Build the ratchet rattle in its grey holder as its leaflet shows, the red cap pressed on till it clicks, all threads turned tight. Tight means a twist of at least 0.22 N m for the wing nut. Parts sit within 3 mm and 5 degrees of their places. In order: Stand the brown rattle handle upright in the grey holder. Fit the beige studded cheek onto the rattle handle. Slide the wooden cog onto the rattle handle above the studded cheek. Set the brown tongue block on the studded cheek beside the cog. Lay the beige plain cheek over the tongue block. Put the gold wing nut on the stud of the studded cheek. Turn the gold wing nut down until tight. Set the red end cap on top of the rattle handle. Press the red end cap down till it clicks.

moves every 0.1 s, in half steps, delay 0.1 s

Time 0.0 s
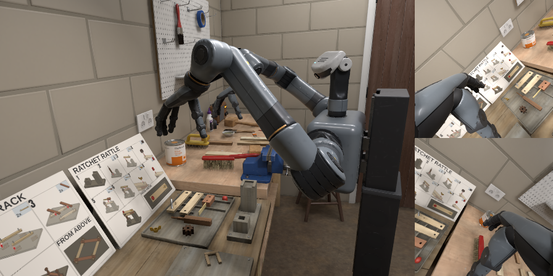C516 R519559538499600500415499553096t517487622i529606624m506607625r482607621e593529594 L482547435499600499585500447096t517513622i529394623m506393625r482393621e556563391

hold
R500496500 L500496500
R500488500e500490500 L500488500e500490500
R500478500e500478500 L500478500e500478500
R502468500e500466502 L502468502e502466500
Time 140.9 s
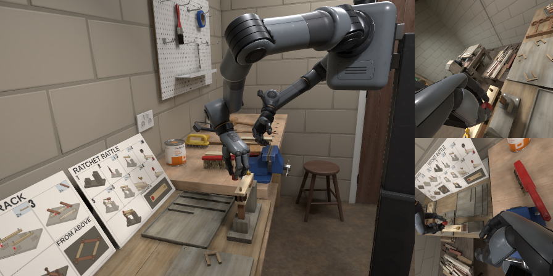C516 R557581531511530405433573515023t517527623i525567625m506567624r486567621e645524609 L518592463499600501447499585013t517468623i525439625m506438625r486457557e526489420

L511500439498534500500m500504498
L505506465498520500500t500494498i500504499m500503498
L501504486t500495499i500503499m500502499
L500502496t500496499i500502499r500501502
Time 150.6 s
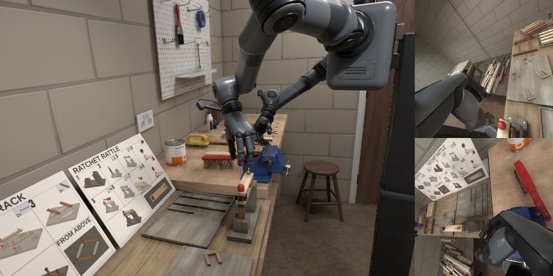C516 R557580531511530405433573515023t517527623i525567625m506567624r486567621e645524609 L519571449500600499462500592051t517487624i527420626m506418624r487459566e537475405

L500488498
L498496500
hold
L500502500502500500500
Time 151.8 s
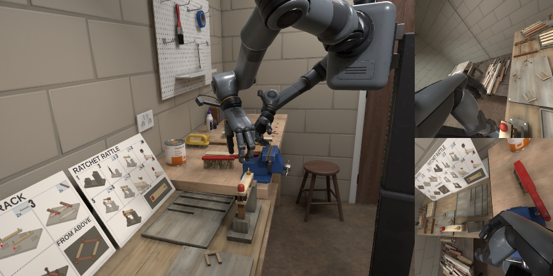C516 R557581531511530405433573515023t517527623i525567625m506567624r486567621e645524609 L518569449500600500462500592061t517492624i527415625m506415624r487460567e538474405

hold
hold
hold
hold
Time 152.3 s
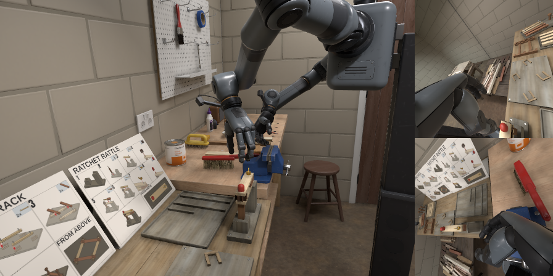C516 R557581531511530405433573515023t517527623i525567625m506567624r486567621e645524609 L518569449500600500462500592061t517492624i527415625m506415624r487460567e538474405

done
